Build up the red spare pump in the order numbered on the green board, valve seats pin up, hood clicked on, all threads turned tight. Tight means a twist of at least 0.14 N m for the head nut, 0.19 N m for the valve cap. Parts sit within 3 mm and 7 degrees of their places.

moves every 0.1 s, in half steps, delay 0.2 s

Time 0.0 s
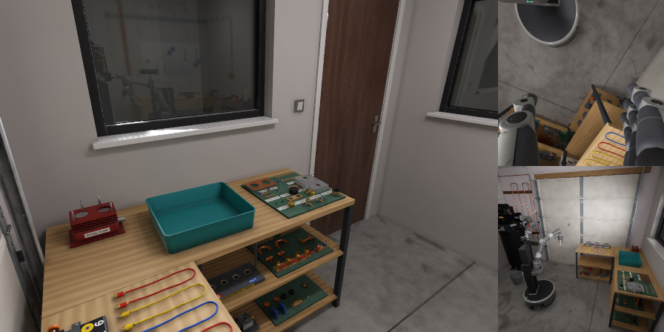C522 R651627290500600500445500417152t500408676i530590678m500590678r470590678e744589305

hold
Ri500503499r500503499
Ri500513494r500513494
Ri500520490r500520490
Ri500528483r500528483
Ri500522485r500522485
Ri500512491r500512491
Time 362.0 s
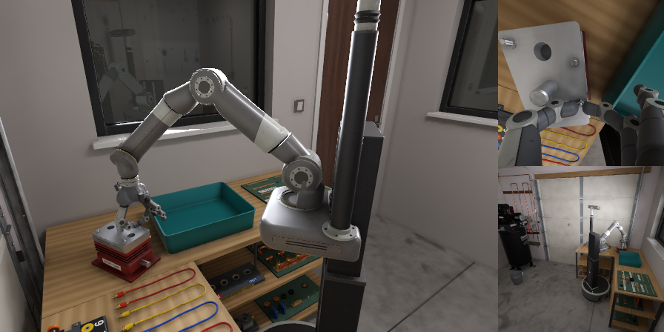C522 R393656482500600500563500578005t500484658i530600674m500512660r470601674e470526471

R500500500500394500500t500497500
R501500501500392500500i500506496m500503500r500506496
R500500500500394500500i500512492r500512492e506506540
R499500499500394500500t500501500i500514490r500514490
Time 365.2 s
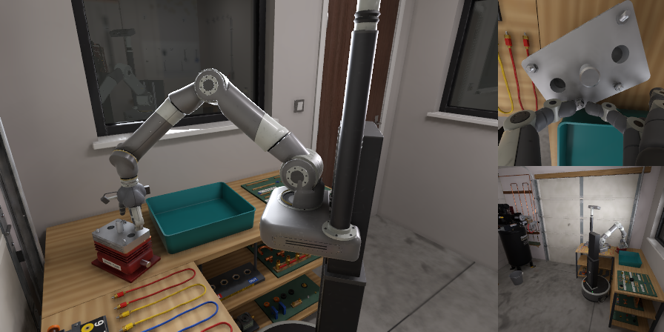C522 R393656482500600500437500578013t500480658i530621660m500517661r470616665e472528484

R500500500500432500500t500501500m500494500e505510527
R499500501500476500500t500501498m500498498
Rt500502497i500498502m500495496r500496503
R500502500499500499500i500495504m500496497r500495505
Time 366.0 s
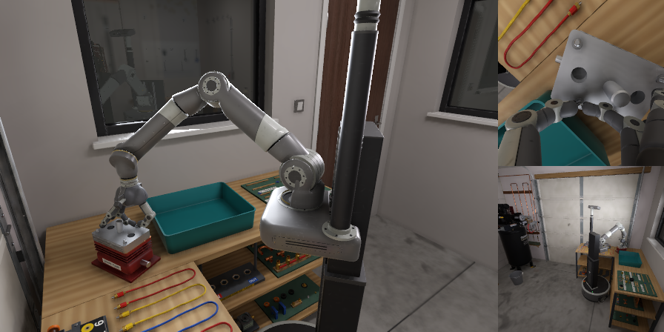C522 R392657482500600500401500516006t500483658i530620661m500512660r470621661e473531491

R501500501500578500500i500495503m500491495r500492505
R501500501500600500500t500507496i500493505m500490495r500492505
R501500501500606500500i500492505r500492505
R501500499500608500500i500492505r500492505
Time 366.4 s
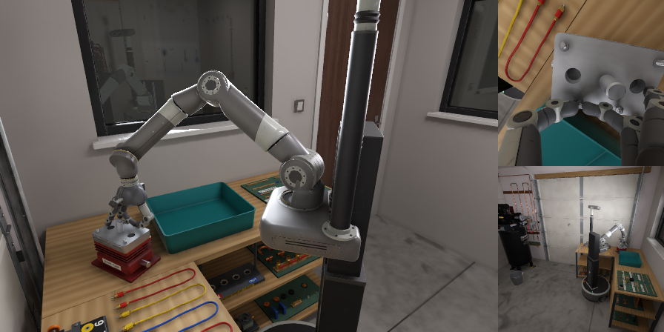C522 R392656482500600500411500545005t500483658i530612667m500512660r470610668e473530488

R501500499501608499500i500494504r500492505
R501500499501608499500i500495503r500494503e493494468
R501500499500606500500
R501500499500606500500i500499501
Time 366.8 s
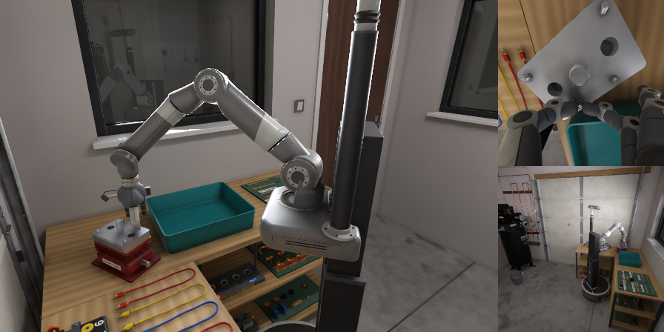C522 R393656482500600500474500596005t500483658i530604672m500512660r470601674e472528480

R501500499501606499500t500506496i500499500m500491495r500498501
R500500500501572499500t500503498m500496498r500499500
Rt500499500i500499500m500501500r500501500
R500500500500470500500t500498500i500501499m500502500
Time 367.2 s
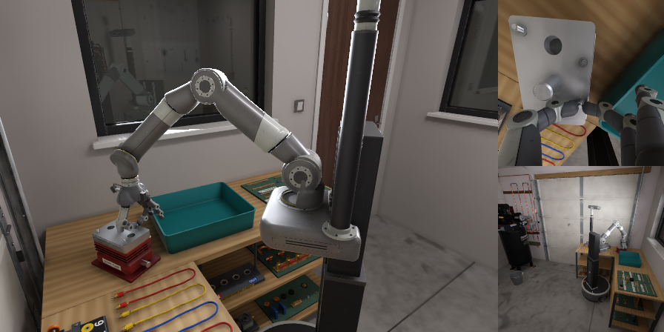C522 R393656482500600500554500584005t500484658i530602674m500512661r470597675e470527472

R499500499500420500500t500496500m500503500
R499502501500396500500i500501500m500504500
R499500501499392501500e507504542
R500500500499394501500t500499500i500506497m500503500r500506497
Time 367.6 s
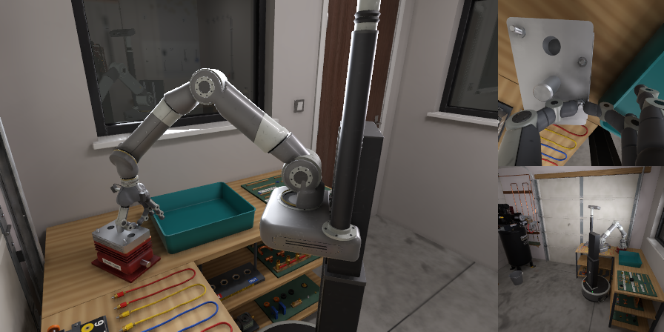C522 R393656482500600500538500592009t500482658i530601674m500514661r470598675e470527473

R500500500500394500500i500513492m500501500r500514492
R500500500500394500500t500501500r500515491
R499500499500394500500t500503499i500517486m500498499r500521484e506510540
R500500500500394500500t500506499m500494499
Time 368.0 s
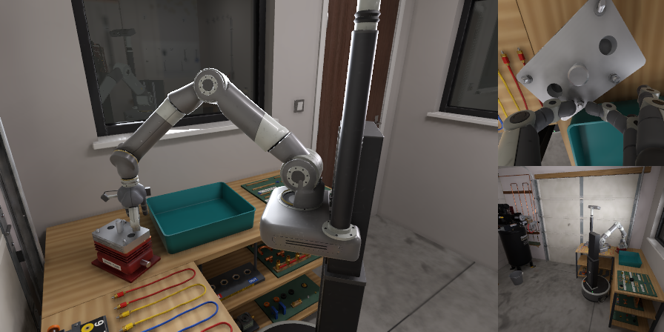C522 R393657482500600500457500590014t500480658i530608670m500517661r470604672e472528481

R500500500499396499500t500505500
R499500499499426499500t500504500m500495500
R499500501500472500500t500499500m500499500r500503497
R500500503500528500500t500501498i500499502m500497498r500501499
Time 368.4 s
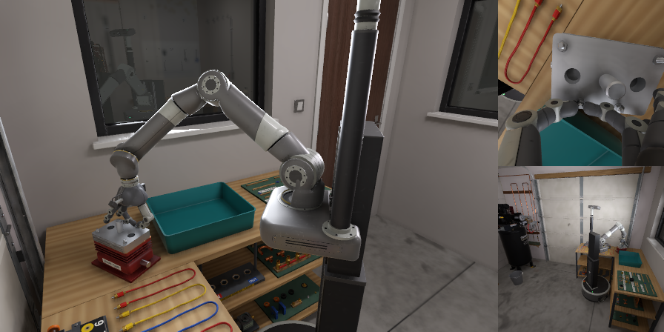C522 R393657482500600500404500530007t500483658i530623658m500513660r470621660e473530489

R501500501500576500500t500504497i500496504m500493496r500497502
R500500500500600500500t500506496i500493506m500491495r500494505
R500500500500606500500i500493506r500493506
R500500500500606500500t500507496i500492506m500490495r500494504e496492471
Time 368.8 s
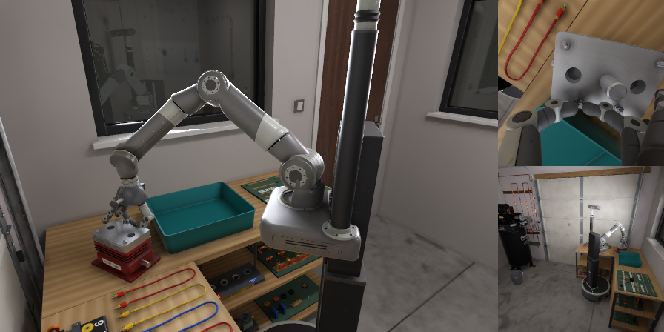C522 R393657482500600500410500543006t500483658i530623658m500513660r470620661e473530488

R501500499500608500500i500492506m500491495r500495503
R501500499500608500500i500492506r500495503
R501500499501606499500i500492505r500493504
R501500499501606499500i500492505r500492505e495496467
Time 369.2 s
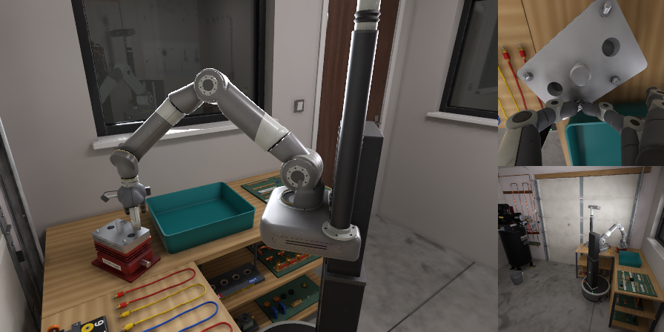C522 R393657482500600499472501596005t500483658i530614665m500512660r470610668e471528481

R500500500500606500500t500506497i500493504
R500500500500576500500t500503499i500499501m500495498r500499500
R500500500501530499500t500499500i500505497m500499500r500505497
R500500500501476499500t500498500m500502500
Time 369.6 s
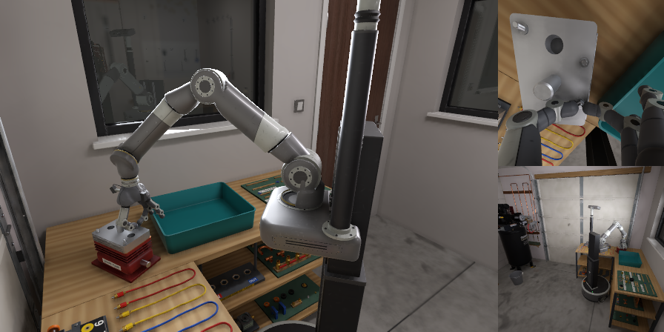C522 R393657482500600499552501585005t500484658i530605671m500512660r470603673e470527473

R500500500500424500500t500496500m500503500
R499500501500398500500t500497500m500503500
R499500501500392500500i500504497m500503500r500504497
R499500499499394501500i500509493r500511492e507506542
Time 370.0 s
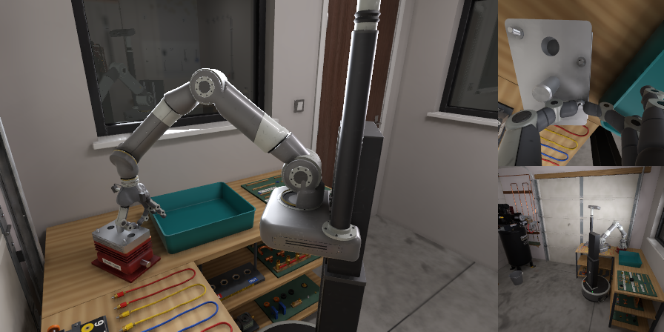C522 R393657482500600500540500592008t500482658i530609669m500514660r470607670e470527474

R500500500499394501500i500511492r500513490
R501500501500394500500i500510492r500512491
R499500499500394500500t500502500i500508494m500499500r500509493
R499500499500394500500t500505500m500495500
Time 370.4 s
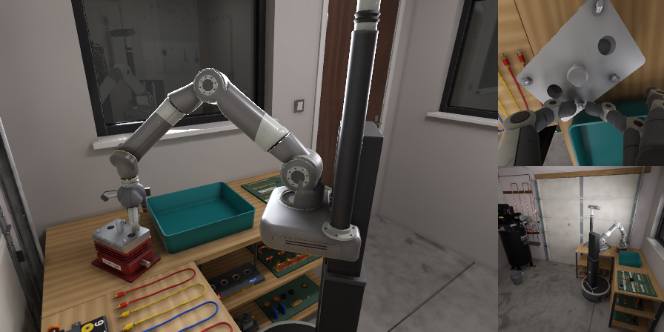C522 R393657482500600500459500591013t500480658i530617663m500517660r470616664e472528482

R500500500500394500500t500505500e505514536
R500500500500422500500t500505500m500495500
R499500501500468500500t500499500m500495500
R500500500500522500500t500501498i500499501m500497498
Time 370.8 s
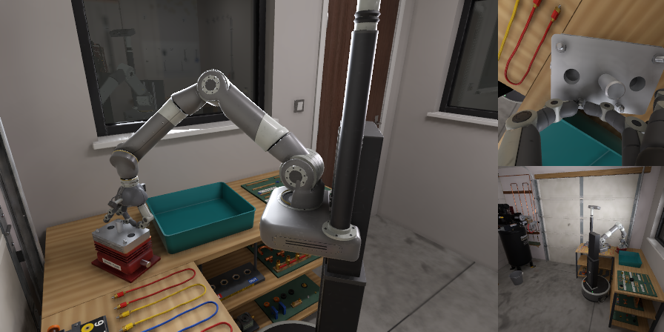C522 R393657482500600500405500531007t500483658i530624657m500513660r470625657e473530489

R500502500499572499500t500504497i500494505m500494496r500496503
R501502501499598499500t500507496i500493506m500491494r500492507
R501500501500606500500i500492506m500491495r500490508
R503500500500608500500i500492506m500490495r500492506e495490470
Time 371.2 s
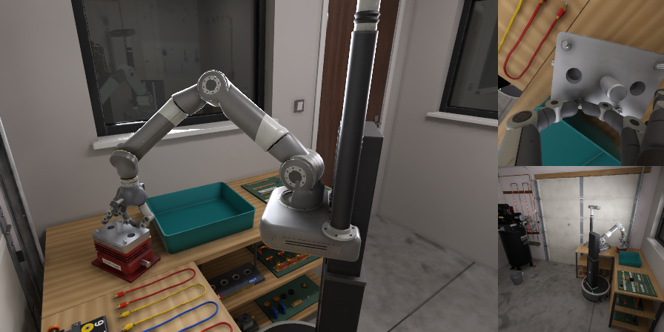C522 R392657482500600500409500542006t500483658i530623658m500512660r470623658e473530488

R501500499501608499500i500492506r500494505
R501500499501606499500i500492505r500493504
R501500499501606501500i500492505r500495503
R501500499501608501500i500492505r500498501e496494469
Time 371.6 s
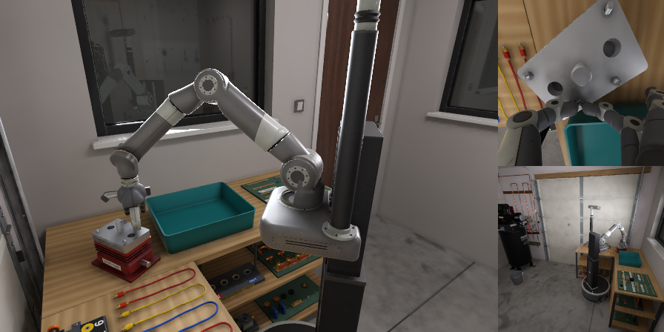C522 R393657482500600500480500598005t500483658i530612667m500512660r470612668e471528479

R501500499500606500500i500492505
R500500500500582500500i500492505
R500500500500538500500
hold
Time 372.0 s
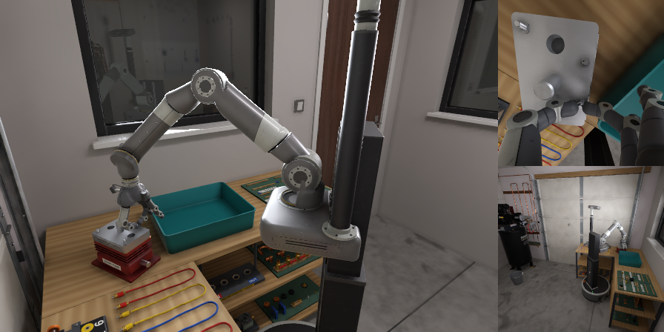C522 R393657482500600500550500586005t500484658i530604672m500512660r470603674e471527473

hold
Rt500505497m500492496r500504498
R500500500501488499500t500502499m500497499r500501499
R500500500500450500500t500499500i500501500m500501500r500499500
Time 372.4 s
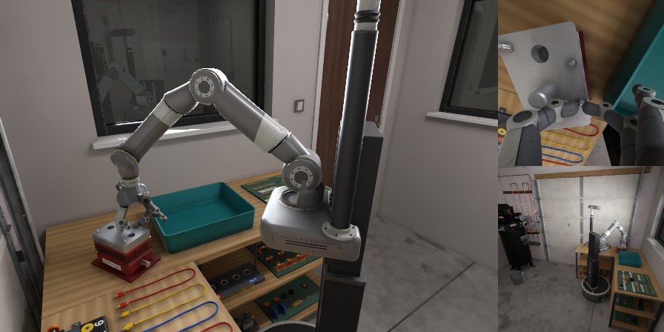C522 R393657482500600500564500577005t500484658i530598675m500512660r470603673e470526472

R499500499500412500500t500498500m500502500r500499501
R499500501500396500500t500496500m500504500r500496502
R499500501500394500500t500497500e505508541
R500500500500394500500i500508495m500503500r500507496
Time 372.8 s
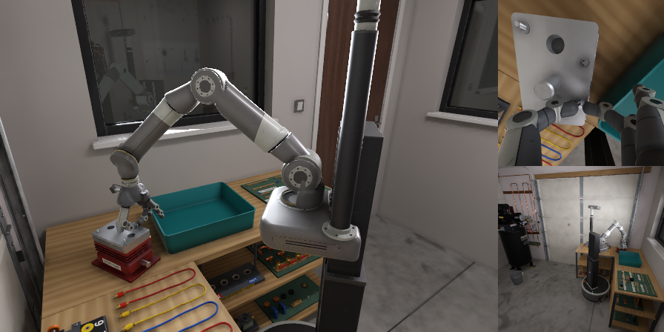C522 R393657482500600500532500595007t500483658i530599675m500513661r470603673e471527475

R500500500500394500500i500510494r500516490
R499500499499394499500i500518488
R499500499499394499500t500505500i500520485m500495500r500516487
R500502500500394500500t500506500
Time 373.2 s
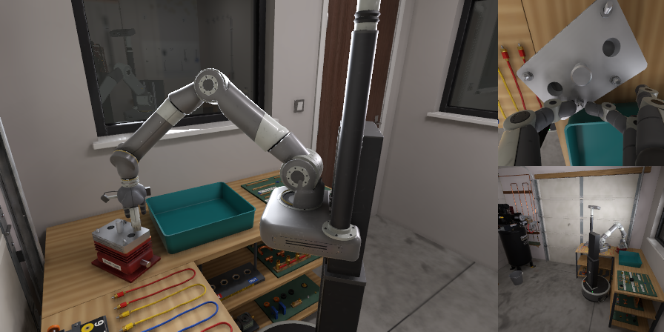C522 R393657482500600500452499587013t500480658i530605672m500517661r470609670e472528483

R500500500500400500500m500494500e506512534
R500498500500438500500t500500499m500499499
R499502501500488500500t500502498i500501499m500496497r500503497
R499502501500544500500t500504496i500497503m500492495r500499501
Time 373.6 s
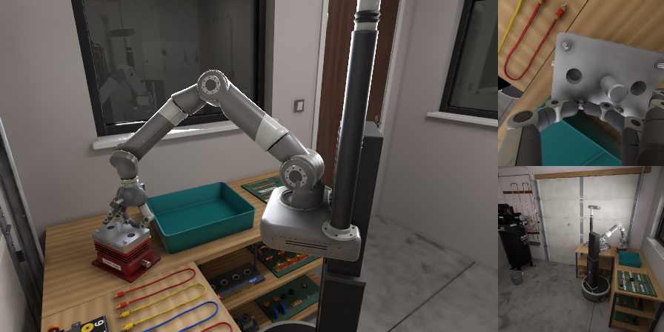C522 R393657481500600500403500525007t500483659i530623659m500514661r470621661e473530490

R500500500499586499500t500506496i500492506m500491495r500494505
R500500500500602500500i500490508r500492506
R500500500500606500500m500490495r500492506
R500500500500608500500i500492506r500493505
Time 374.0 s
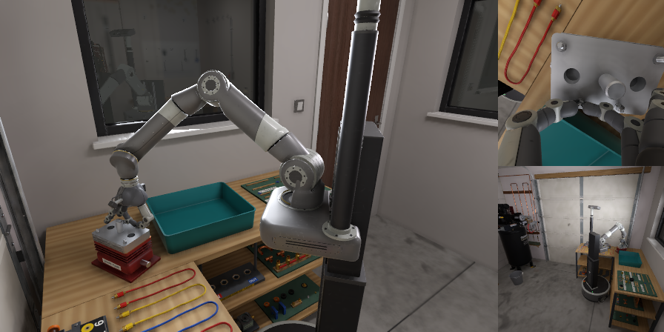C522 R393657482500600500413500549006t500483658i530620661m500513660r470619662e472530488

R500500500500608500500i500492505r500493505e496492471
R501500499500606500500
R501500499500606500500i500495503
R501500499501606499500i500494503r500499500
